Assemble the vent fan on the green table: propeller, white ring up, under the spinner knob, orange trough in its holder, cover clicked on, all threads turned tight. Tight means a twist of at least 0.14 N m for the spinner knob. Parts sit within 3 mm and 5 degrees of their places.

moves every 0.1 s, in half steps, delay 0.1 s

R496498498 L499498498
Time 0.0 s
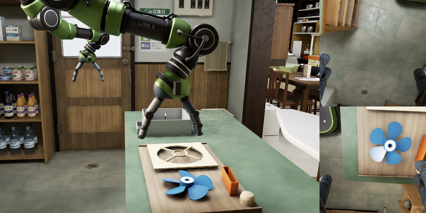C515 R508566426500600500596500527126t500425646i512574647m488574647e444481427 L407566645500600500404500473126t500575645i512426647m488426647e377492579

B504501501
B513502504
B525504507
B536506510
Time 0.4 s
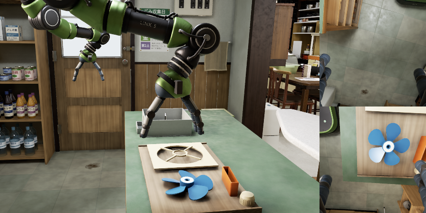C515 R512565429500600500596500528126t500425646i512574647m488574647e449480430 L409565647500600500404500472126t500575645i512426647m488426647e380491582

B542507511
B542507511
L500500500 B536506510
B525505507
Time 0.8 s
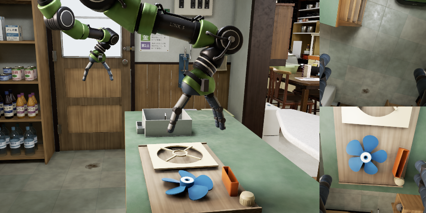C515 R529566442499600500595501530126t500425646i512574647m488574647e462480439 L420567656499600500405499470126t500575645i512426647m488426647e390491588

B512502504
hold
B500500500
hold
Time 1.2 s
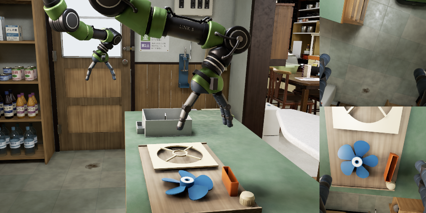C515 R532566445500600500595500531126t500425646i512574647m488574647e467482443 L421566659500600500405500469126t500575645i512426647m488426647e393492591

B503501501
B505501502
B507501502
B507501501
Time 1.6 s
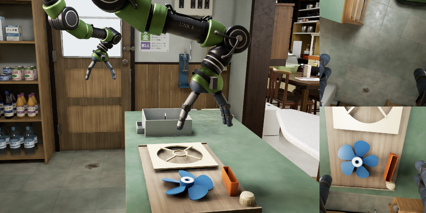C515 R534566446500600500595500531126t500425646i512574647m488574647e469480444 L422566659500600500405500468126t500575645i512426647m488426647e395491592

B507501501
B507501502
R493496495 B507501503
B508501503
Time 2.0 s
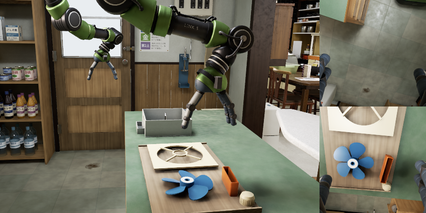C515 R537566449500600500595500532126t500425646i512574647m488574647e471481446 L423566661500600500405500468126t500575645i512426647m488426647e397492593

B510501502
B511502502
B511502503
B510502503
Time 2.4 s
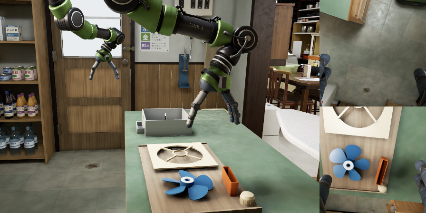C515 R541566452500600500595500533126t500425646i512574647m488574647e476480448 L426566663500600500405500467126t500575645i512426647m488426647e399491595

B511502503
B511502503
B511502504
B511501503
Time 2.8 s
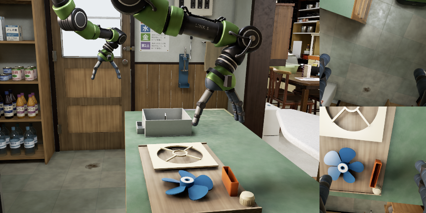C515 R545565455500600500594500533126t500425646i512574647m488574647e480481451 L428566666500600500406500466126t500575645i512426647m488426647e402492598

B511502503
B511502503
B511502503
B511501503
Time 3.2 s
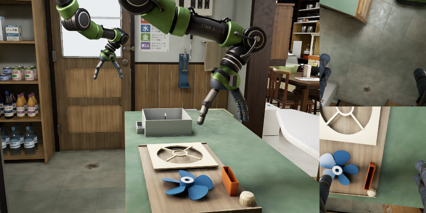C515 R549566459500600500594500534126t500425646i512574647m488574647e484481455 L431566669500600500406500466126t500575645i512426647m488426647e405491600

B510502503
B509502503
B509502502
B509501502
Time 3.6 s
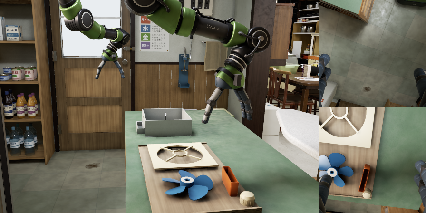C515 R553566463500600500594500535126t500425646i512574647m488574647e489481458 L433566671500600500406500465126t500575645i512426647m488426647e409492603

B508501502
B507501502
B506501502
B505501502
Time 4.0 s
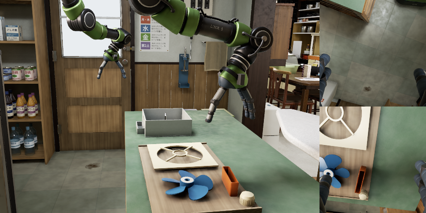C515 R556566466500600500593500536126t500425646i512574647m488574647e492481460 L435566673500600500407500464126t500575645i512426647m488426647e411492605

B504500501
B503500501
B503500501
hold
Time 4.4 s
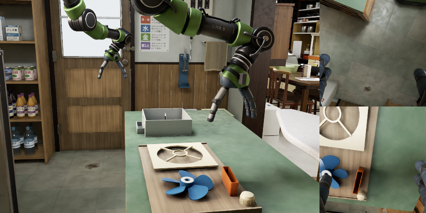C515 R557566467500600500593500536126t500425646i512574647m488574647e493481461 L435566674500600500407500464126t500575645i512426647m488426647e411492605

hold
hold
hold
hold
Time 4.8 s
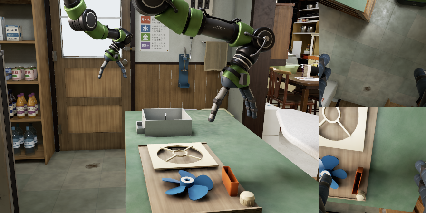C515 R558566467500600500593500536126t500425646i512574647m488574647e493481461 L435566674500600500407500464126t500575645i512426647m488426647e412492606

hold
hold
hold
hold
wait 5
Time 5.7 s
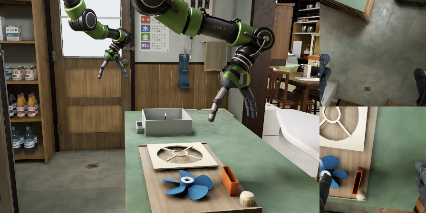C515 R558566467500600500593500536126t500425646i512574647m488574647e493481461 L435566674500600500407500464126t500575645i512426647m488426647e412492606

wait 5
R507494496505492490500t500501500i500499500m500499500
R520488493510482481500t500510500i500490500m500490500
R528474487514468470500t500512500i500488500m500488500
R528458481517452464500t500511500i500489500m500489500
R518442472517438462500t500510499i500490499m500490499
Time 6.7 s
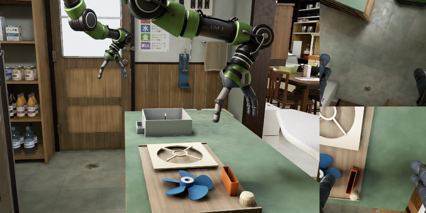C515 R561564466507600504590492543115t500433646i512565647m488565647e489485460 L435566674500600500407500464126t500575645i512426647m488426647e412492606

R500432463513426463500t500511500i500489500m500489500
R475434453507418468500t500511500i500489500m500489500
R450444445499414474500t500512500i500488500m500488500
R423466435490412482500t500511500i500489500m500489500
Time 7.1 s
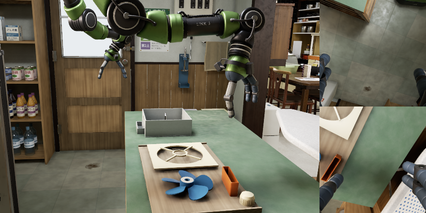C515 R563555462523596518566472569090t500446646i512553647m488553647e475496456 L435566674500600500407500464126t500575645i512426647m488426647e412492606

R401490427484412490500t500511500i500489500m500489500
R383516422479414497500t500511500i500488500m500488500
R373536420474420504500t500507500i500494500m500494500
R373550422472430508500t500512498i500491499m500491499
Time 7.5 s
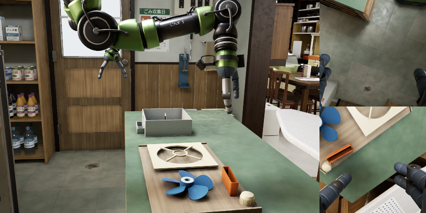C515 R550552452520595522525473593064t500459646i512540647m488540647e457506453 L435566674500600500407500464126t500575645i512426647m488426647e412491606

R379554427471438509500t500503500i500497500m500497500
R394552438474450509500t500511498i500491499m500491499
R410544448477460510500t500526492i500478495m500478495
R431534459481470508500t500499500i500499500m500499500
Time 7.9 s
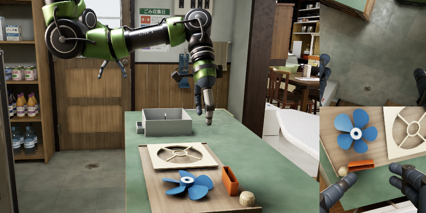C515 R529561440509599512489489599044t500470645i512531646m488531646e434511451 L435566674500600500407500464126t500575645i512426647m488426647e412491606

R450526469487480506500t500492502i500505501m500505501
R469516479493488504500
hold
R492502494498498501500
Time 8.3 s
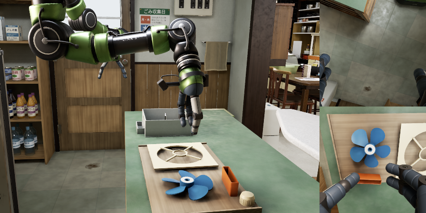C515 R522564435505600506478495597044t500469645i512530646m488530646e429511451 L435566674500600500407500464126t500575645i512426647m488426647e412491606

R497500497
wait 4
R497500497
hold
hold
R497502497 L499502498
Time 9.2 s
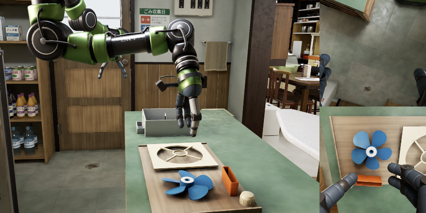C515 R521565435504600506478496597047t500467645i512532647m488532647e428511451 L435566674500600500407500464126t500575645i512426647m488426647e412491606

R497512497e503514500 L499512498e501512502
R497528497e503530500 L499528498e501528502
R499548498e503546500 L499546498e501546502
R499564498e503556500 L499560498e503552503
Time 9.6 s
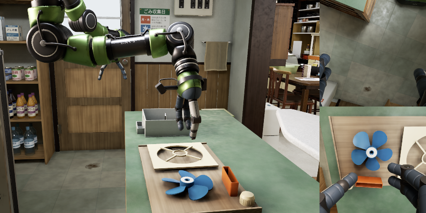C515 R521567434504600506478495597047t500467645i512532647m488532647e428513451 L435569674500600500407500464126t500575645i512426647m488426647e412493606

R499570498e503558500 L499568498e503554503
R499566498e503558500 L499564498e503556503
R499560498e503558500 L499560496e501556502
R499556498e503558500 L499554496e501556502
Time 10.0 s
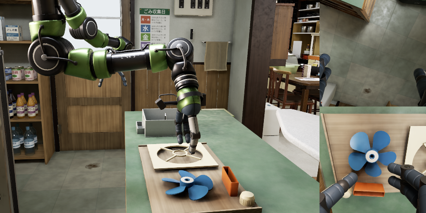C515 R521579435504600506478495597047t500467645i512532647m488532647e428524451 L435580674500600500407500464126t500575645i512426647m488426647e412503606

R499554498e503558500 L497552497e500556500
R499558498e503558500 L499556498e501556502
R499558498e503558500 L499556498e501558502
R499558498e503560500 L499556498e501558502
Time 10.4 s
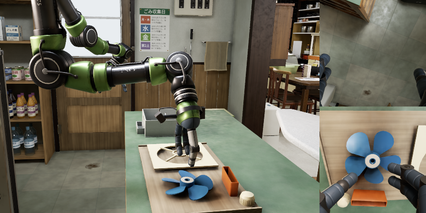C515 R521587435504600506478495597047t500467645i512532647m488532647e428530451 L435588674500600500407500464126t500575645i512426647m488426647e412510606

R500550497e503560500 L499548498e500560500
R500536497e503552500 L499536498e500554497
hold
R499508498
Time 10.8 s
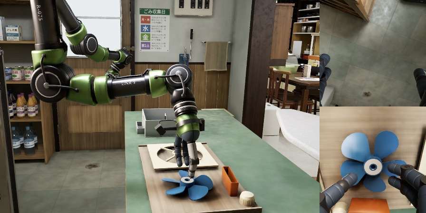C515 R521594435504600506477496597047t500467645i512532647m488532647e428539451 L435595674500600500407500464126t500575645i512426647m488426647e412519606

hold
hold
R495500488
R493500477
R491504462
